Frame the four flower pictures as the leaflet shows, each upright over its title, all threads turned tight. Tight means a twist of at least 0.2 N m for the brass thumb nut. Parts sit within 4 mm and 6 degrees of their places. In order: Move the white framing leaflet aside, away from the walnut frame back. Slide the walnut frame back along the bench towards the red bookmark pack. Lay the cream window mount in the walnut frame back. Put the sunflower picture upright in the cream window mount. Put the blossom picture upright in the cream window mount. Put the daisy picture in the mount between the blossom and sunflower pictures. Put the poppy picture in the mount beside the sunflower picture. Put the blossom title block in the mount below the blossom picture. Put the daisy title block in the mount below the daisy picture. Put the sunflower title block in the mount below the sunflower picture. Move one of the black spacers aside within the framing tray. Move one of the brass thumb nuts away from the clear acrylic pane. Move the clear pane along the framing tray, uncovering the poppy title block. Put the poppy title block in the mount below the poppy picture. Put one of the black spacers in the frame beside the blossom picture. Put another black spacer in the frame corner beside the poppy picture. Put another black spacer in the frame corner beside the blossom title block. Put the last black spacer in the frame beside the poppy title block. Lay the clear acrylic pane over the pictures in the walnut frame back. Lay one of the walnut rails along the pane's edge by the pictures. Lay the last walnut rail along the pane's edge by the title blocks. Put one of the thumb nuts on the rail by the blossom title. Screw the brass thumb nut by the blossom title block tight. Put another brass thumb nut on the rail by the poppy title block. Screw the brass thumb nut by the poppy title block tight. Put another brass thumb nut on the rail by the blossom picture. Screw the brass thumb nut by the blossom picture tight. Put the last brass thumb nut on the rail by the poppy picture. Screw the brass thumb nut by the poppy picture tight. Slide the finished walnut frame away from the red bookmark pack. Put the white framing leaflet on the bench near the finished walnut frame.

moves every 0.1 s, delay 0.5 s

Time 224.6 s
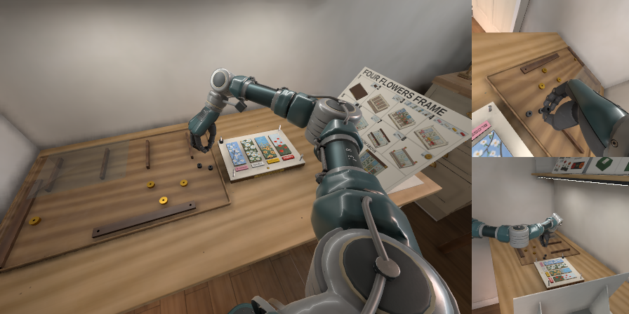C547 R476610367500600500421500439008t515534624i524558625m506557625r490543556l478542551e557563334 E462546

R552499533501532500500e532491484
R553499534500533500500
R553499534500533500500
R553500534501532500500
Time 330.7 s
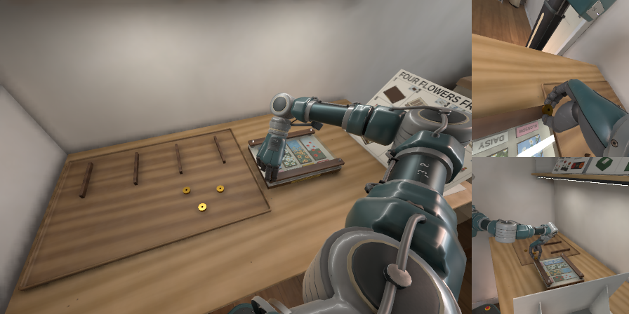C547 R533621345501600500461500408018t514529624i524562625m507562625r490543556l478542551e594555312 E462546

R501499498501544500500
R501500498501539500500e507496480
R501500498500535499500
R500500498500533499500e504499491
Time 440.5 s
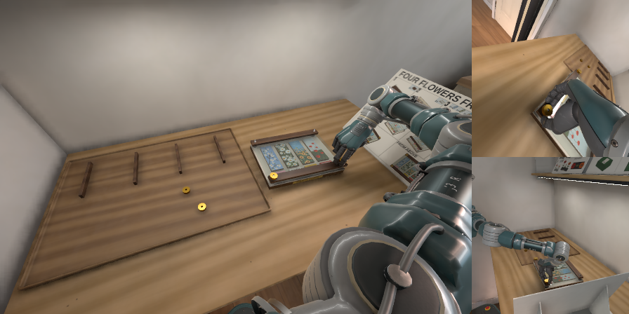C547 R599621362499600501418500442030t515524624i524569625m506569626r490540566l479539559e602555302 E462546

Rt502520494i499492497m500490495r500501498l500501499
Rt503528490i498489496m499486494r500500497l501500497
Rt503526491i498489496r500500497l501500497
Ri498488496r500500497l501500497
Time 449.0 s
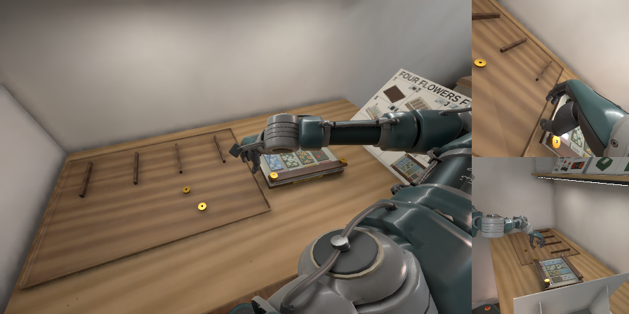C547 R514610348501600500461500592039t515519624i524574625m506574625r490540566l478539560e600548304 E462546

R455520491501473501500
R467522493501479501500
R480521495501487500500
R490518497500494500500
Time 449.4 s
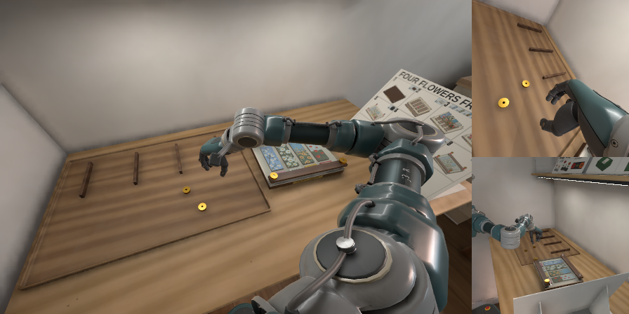C547 R483612343501600500414501550039t515519624i524574625m506574625r490540566l478539560e585567319 E462546

R497511498500498501500
hold
hold
hold
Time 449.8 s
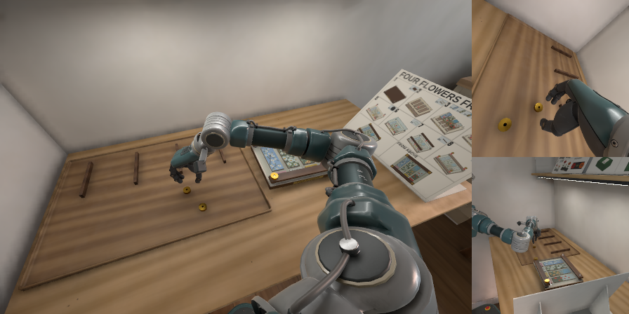C547 R463620339500600500401500511039t515519624i524574625m506574625r490540566l478539560e568579327 E462546

R498506499
R498513499
R499516499
R500514499t500503500i500498500m500497500
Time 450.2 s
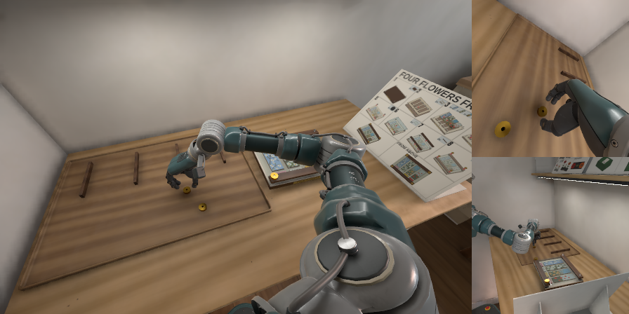C547 R461625339500600500400500506039t515519624i524574625m506574625r490540566l478539560e565582327 E462546

R500510499t500506500i500496500m500495500
R500506499
Rt500505500i500496500m500495500
Rt500504500i500496500m500495500
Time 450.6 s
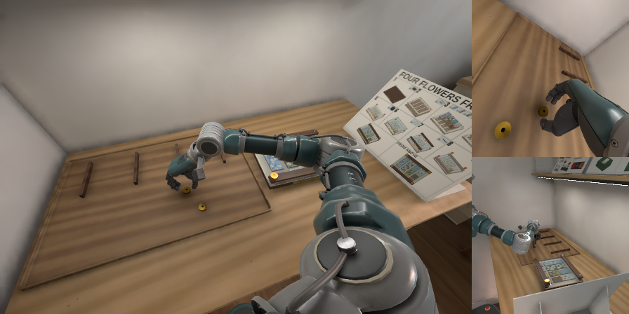C547 R460628339500600500400500506039t515519624i524574625m506574625r490540566l478539560e565583327 E462546

Rt500505500i500496500m500495500
Rt500505500i500496500m500495500
Rt500505500i500496500m500495500
Rt500506499i500496500m500498500
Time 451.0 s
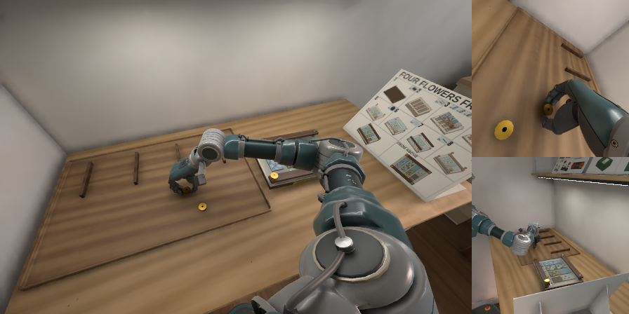C547 R460633339500600500400500506031t515524624i524570625m506570625r490540566l478539560e565585326 E462546

Rt500501499i500496500m500500499
Rt500503499i499500500m500499499
Rt500507499i499499500m500496499r500500499l501500499
Rt501512498i499497499m500494499r500500497l501500497
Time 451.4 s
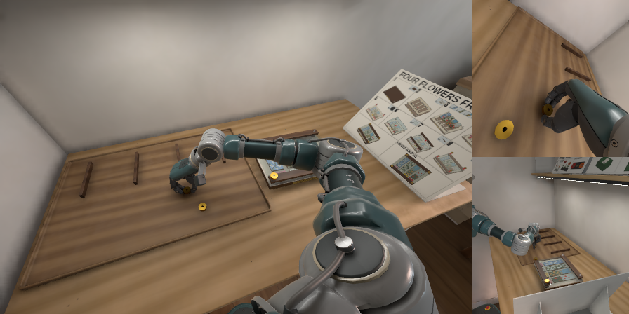C547 R460633339500600500400500506022t515527625i524565625m506564625r490540566l478539560e565585326 E462546

Rt501515496i500495498m500494498
Rr500500497l501500497
Rm500493497r500500497
R500499498i499495499r500500497l500500498
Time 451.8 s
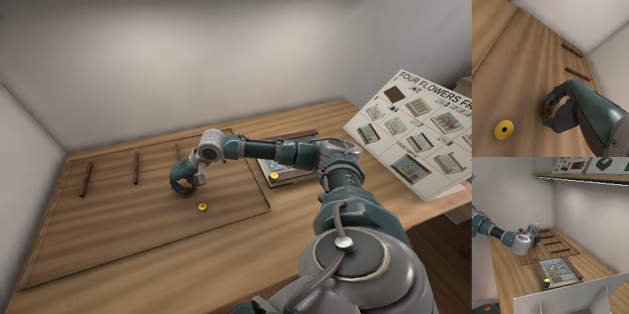C547 R460633339500600500400500506021t515527625i524563625m506563625r490540566l478539560e565585326 E462546

R500491498r500500497l500500498
R500482499
R502473500500499500500r500501497l500501498
R506469501500497500500
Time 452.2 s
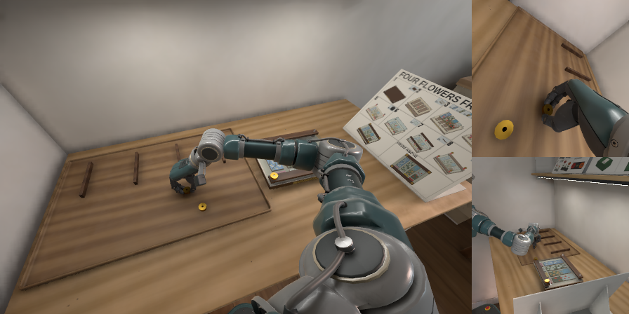C547 R460633339500600500400500506018t515529624i524562625m507562625r490540562l479539556e565585326 E462546

R516467506500492500500
R526469510500486499500r499501498l500501498
R537474516500480500500
R545480518500476500500
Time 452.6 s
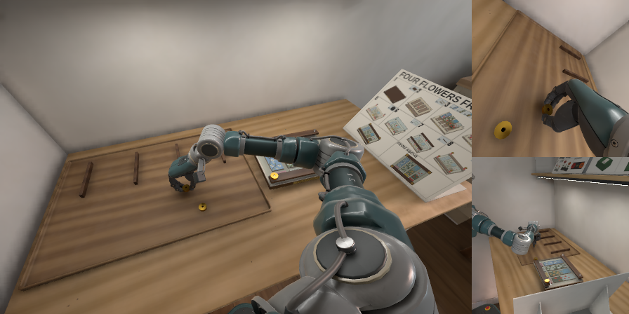C547 R460628339500600500400500506018t515530624i524562625m507562625r490540559l479539554e565584326 E462546

R551486521500473500500t501512497r500502499l500501500
R555491523500471500500
R556496524499470500500
R556499523499470499500e504494499
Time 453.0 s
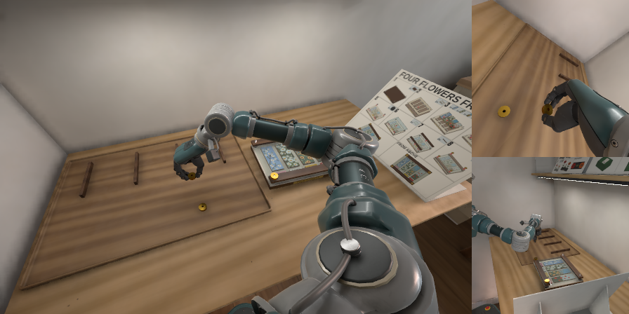C547 R469615342500600500400500490018t515530624i524562625m507562625r490542557l478541552e569577327 E462546

R553500521500472499500e501494501
R548499519500475499500
R539500515500479499500
R530500512500484499500
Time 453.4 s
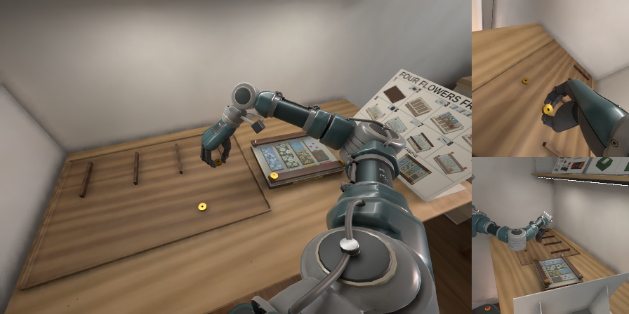C547 R491609352499600501412500452018t515529624i524562625m507562625r490543556l478542551e578571324 E462546

R517500506500491499500
R506500501
R501501498500499499500
R500500498
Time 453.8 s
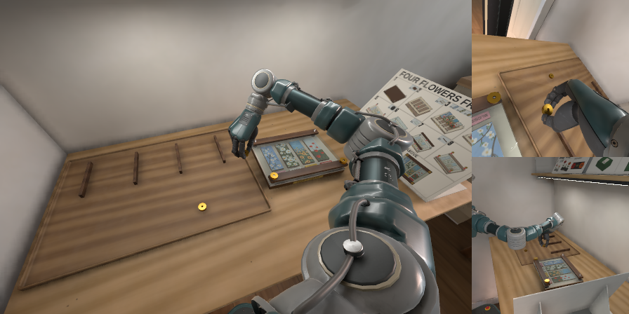C547 R512609361499600500437499422018t515529624i524562625m507562625r490543556l478542551e579568323 E462546

R500500499500500499500
B496496506
B491490516
R501499498 B484482528
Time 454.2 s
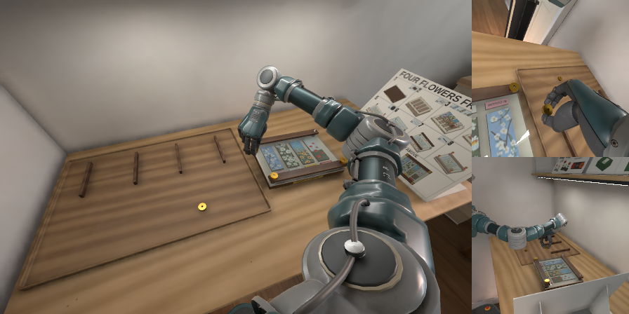C547 R518609363499600500446499416018t515529624i524562625m507562625r490543556l478542551e578569324 E462546

B479475538
B473468548
B469463557
B466458564
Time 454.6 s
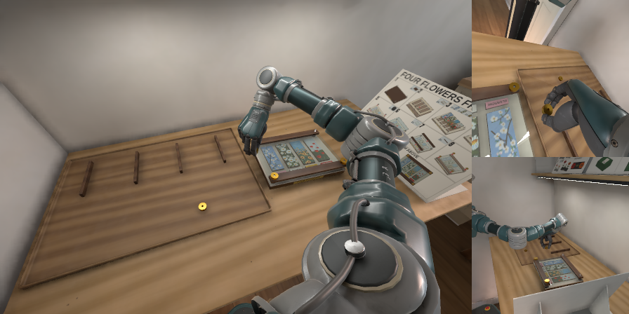C547 R519609363500600500446500416018t515529624i524562625m507562625r490543556l478542551e578569323 E462546

B464454569
B462452573
B461450575
B460450576
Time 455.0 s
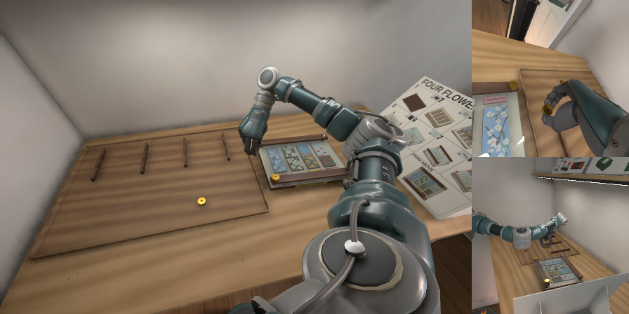C547 R519609363500600500446500416018t515529624i524562625m507562625r490543556l478542551e578569323 E462546

B461451574
B463454571
B466457565
B469461559
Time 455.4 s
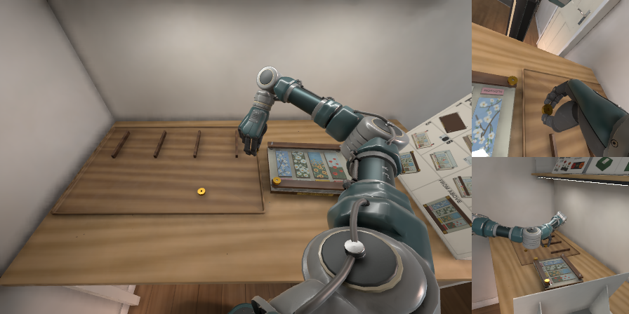C547 R518609363500600500446500416018t515529624i524562625m507562625r490543556l478542551e577569322 E462546

B473467551
B478473541
B483480531
B489488520
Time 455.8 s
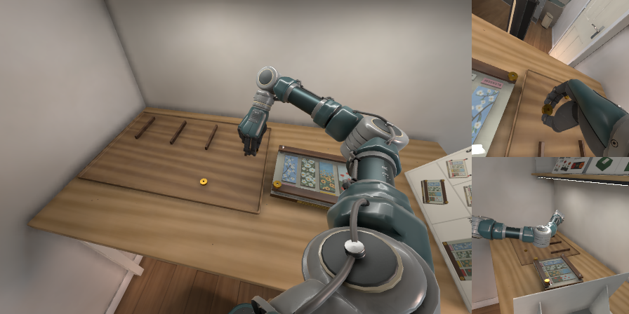C547 R518609364500600500446500416018t515529624i524562625m507562625r490543556l478542551e577569324 E462546

B495495509
hold
hold
hold
